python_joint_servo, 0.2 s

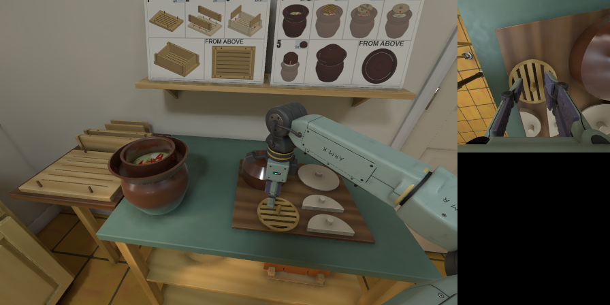R joints 91 106 -79 111 -71 94 -38, 598 -239 86, 0 0 -100, 87 -50 0, 40. Torso joints 568. Base. Camera 242 -21 515, 80 -19 -57, -24 -97 0
arm.servo_j([1.589, 1.849, -1.373, 1.937, -1.238, 1.649, -0.663])
arm.gripper.move(0.040)
torso.move(0.568)
base.move(0.000, 0.000, 0.000)

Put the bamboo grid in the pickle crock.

arm.servo_j([1.619, 1.839, -1.374, 1.941, -1.246, 1.652, -0.691])
